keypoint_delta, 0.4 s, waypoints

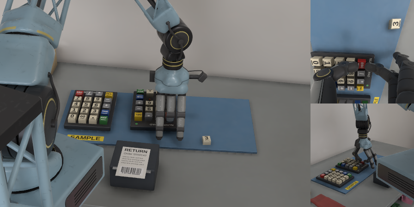R 69 951 1270, -1 100 -2, -2 -2 -100, 15, tips 0 -22 158, 30 95 176, 0 17 160, -30 95 176. Camera 998, 2 58 81, 100 -3 0

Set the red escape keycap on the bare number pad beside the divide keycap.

R500501500500500505500500496t500499500i500500500m500501500r500500500
